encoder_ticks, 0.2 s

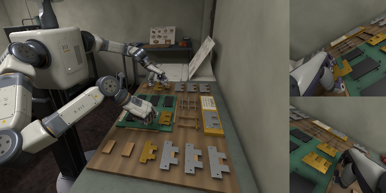R joints 33 48 -37 121 41 -74 52, 524 -172 907, 1 26 -97, 100 5 3, 13, tips 18 27 107, 18 67 108, 6 44 74, -10 40 66, -22 39 59. L joints 56 56 -66 122 39 -63 68, 532 154 915, 8 -25 -97, -99 7 -10, 27, tips 16 -18 107, 16 -76 108, 6 -45 64, -10 -43 56, -22 -41 51. Torso joints 678. Base. Camera 669 -704 1296, -23 86 -45, 97 22 -6
2427,2589,1623,3427,2518,1204,2641,13,18,27,107,18,67,108,6,44,74,-10,40,66,-22,39,59,2680,2683,1293,3438,2494,1336,2826,27,16,-18,107,16,-76,108,6,-45,64,-10,-43,56,-22,-41,51,678,0,0,2048

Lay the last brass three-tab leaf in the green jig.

2412,2639,1654,3396,2578,1249,2592,13,18,27,107,18,67,108,6,44,74,-10,40,66,-21,39,59,2679,2582,1277,3471,2422,1230,2898,12,16,-24,106,17,-69,106,6,-44,64,-11,-43,56,-21,-41,51,678,0,0,2048
